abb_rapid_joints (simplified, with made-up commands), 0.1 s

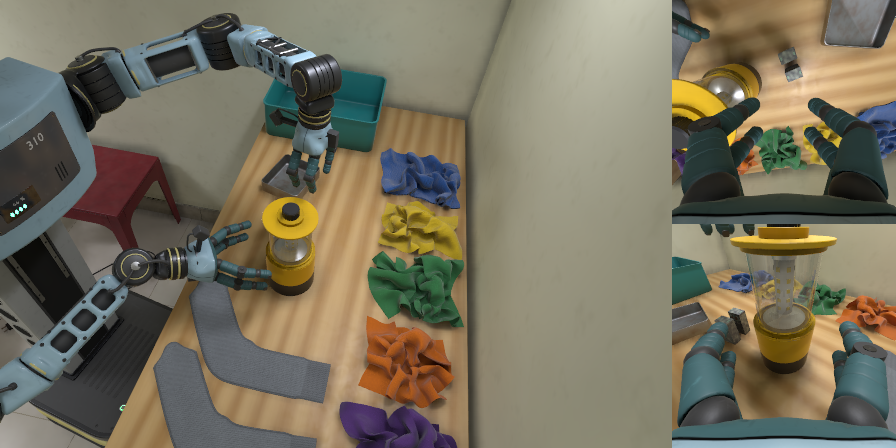R joints 47 26 -74 116 -1 -43 145, 489 114 118, 68 69 -26, 71 -70 0, 112, tips 19 -66 131, 19 66 131, -19 66 131, -19 -66 131. L joints 109 47 -95 78 101 -101 -61, 538 285 215, 0 0 -100, 4 100 0, 49, tips 19 33 131, 19 -33 131, -19 -33 131, -19 32 131. Torso joints 620. Base. Camera 796 -346 847, -19 63 -75, 92 38 8
T_ROB_R: MoveAbsJ [46.9,26.2,-74.1,115.6,-1.0,-43.1,145.1], v10, fine, tool0;
T_ROB_R: g_MoveTo 111.7;
T_ROB_R: Set_thumb [18.6,-66.3,131.0];
T_ROB_R: Set_index [18.6,65.9,131.1];
T_ROB_R: Set_middle [-18.6,65.9,131.2];
T_ROB_R: Set_ring [-18.6,-66.0,131.3];
T_ROB_L: MoveAbsJ [108.6,47.2,-94.5,78.5,100.5,-101.1,-60.7], v10, fine, tool0;
T_ROB_L: g_MoveTo 49.2;
T_ROB_L: Set_thumb [18.7,32.6,131.2];
T_ROB_L: Set_index [18.6,-32.8,131.1];
T_ROB_L: Set_middle [-18.6,-32.6,131.1];
T_ROB_L: Set_ring [-18.6,32.3,131.1];
Set_torso [619.9];
Set_base [0.0,0.0,0.0];

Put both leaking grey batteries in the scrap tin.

T_ROB_R: MoveAbsJ [49.1,30.4,-72.7,123.8,2.9,-47.7,144.7], v400, fine, tool0;
T_ROB_R: Set_thumb [18.7,-66.8,130.9];
T_ROB_R: Set_index [18.6,66.6,131.0];
T_ROB_R: Set_middle [-18.6,65.4,131.2];
T_ROB_R: Set_ring [-18.6,-66.4,131.2];
T_ROB_L: MoveAbsJ [104.2,55.2,-98.1,88.8,97.8,-93.4,-44.7], v500, fine, tool0;
T_ROB_L: g_MoveTo 49.1;
T_ROB_L: Set_thumb [19.0,33.5,131.1];
T_ROB_L: Set_index [18.6,-32.7,131.2];
T_ROB_L: Set_middle [-18.6,-32.9,131.0];
T_ROB_L: Set_ring [-18.6,33.2,130.7];
Set_base [0.1,0.0,0.0];
